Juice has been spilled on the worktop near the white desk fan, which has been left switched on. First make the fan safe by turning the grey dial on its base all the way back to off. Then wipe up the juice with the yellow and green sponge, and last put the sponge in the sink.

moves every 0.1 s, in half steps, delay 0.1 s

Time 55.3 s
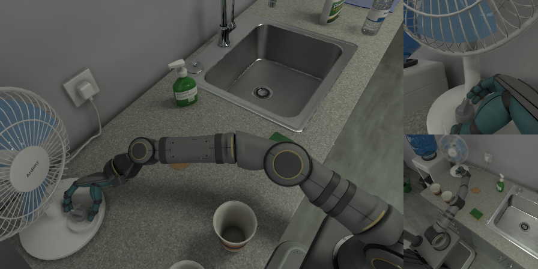C552 R416643307464560429407485534048t513509605i518569605m503569605e534616319

R509488517
R523476536
R540462553
R572454561500502500500
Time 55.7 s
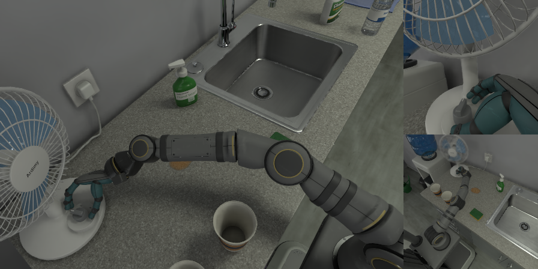C552 R417642309464560429407485534048t513509605i518569605m503570605e535615319

R604454559499504499500
R631464555500508497500
R646478550501512496500
R653490549501516493500
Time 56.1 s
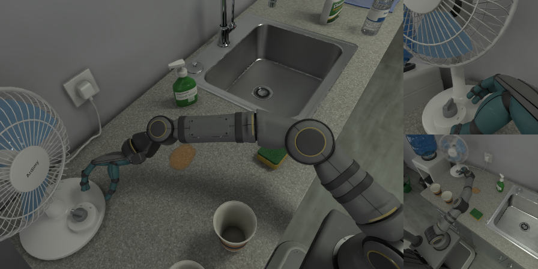C552 R429636318463560429408486536048t513509605i518569605m503570605e548607327

R655498547503518491500e653440523
R655500547503518491500e650448509
R653502549501516493500e647456495
R653500549501516493500e641460481
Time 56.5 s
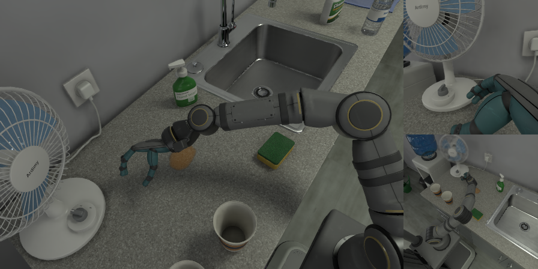C552 R452634325458562433411488545048t513509605i518569605m503570605e571596332

R653500549500516492500e637466468
R653500549500518492500
R653500549500518492500
R653500549500518492500
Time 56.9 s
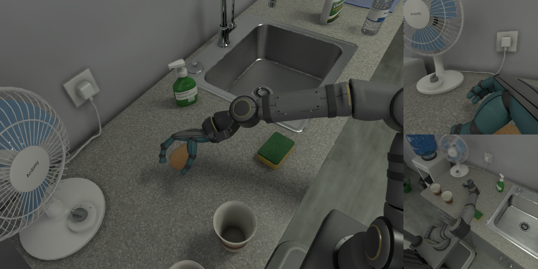C552 R475635333454564438415491553048t513509605i518569605m503570605e592591329

R652498550500518492500
R652498550500516492500
R652498550500516492500
R652498550498516493500
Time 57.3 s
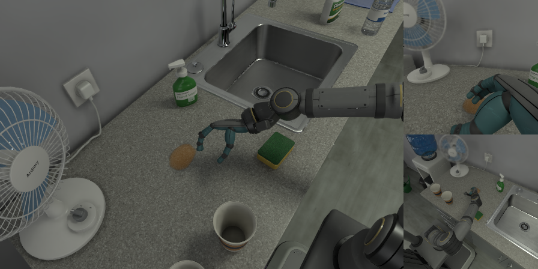C552 R498635340451566443421494561048t513509605i518569605m503570605e610588319

R652498550498518493500
R653498552500518494500
R652498550501518493500
R644498547500516494500
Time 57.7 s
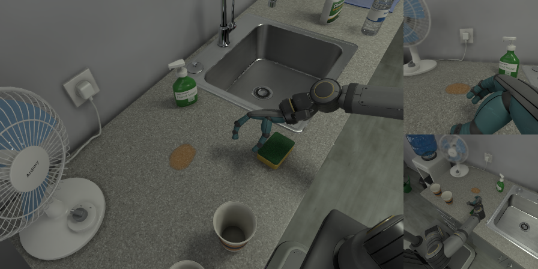C552 R521635348448567447427497568048t513509605i518569605m503570605e623588306

R629498545498514493500
R602498535499512496500
R575498526499508496500
R544500515
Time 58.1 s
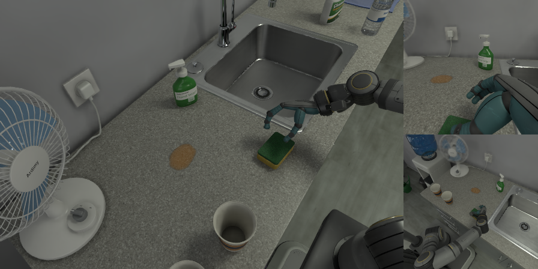C552 R541635354446569451432499574048t513509605i518569605m503570605e630590297

R523500508500502497500
hold
hold
hold
